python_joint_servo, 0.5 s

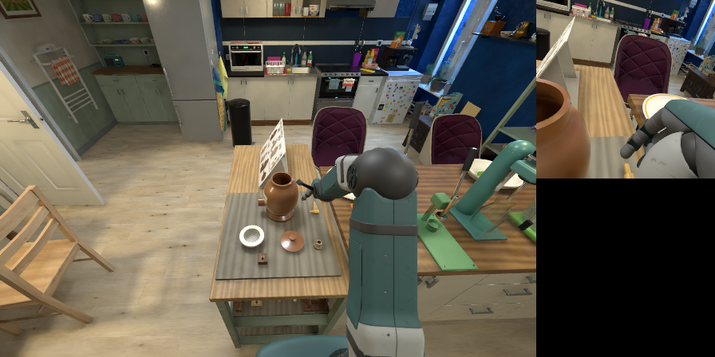R joints 3 35 109 -10 39, 683 1 1068, 27 36 -89, 84 -54 3, 25, tips 15 19 124, 15 75 125, 6 43 74. Torso joints 764. Base. Camera 25 173 1724, 76 0 -65, 0 -100 0
arm.servo_j([0.051, 0.605, 1.897, -0.167, 0.674])
arm.gripper.move(0.025)
arm.move_thumb(0.015, 0.019, 0.124)
arm.move_index(0.015, 0.075, 0.125)
arm.move_middle(0.006, 0.043, 0.074)
torso.move(0.764)
base.move(0.000, 0.000, 0.000)

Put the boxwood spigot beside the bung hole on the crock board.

arm.servo_j([0.169, 0.974, 1.634, -0.325, 0.831])
arm.move_thumb(0.014, 0.019, 0.124)
arm.move_middle(0.006, 0.043, 0.075)
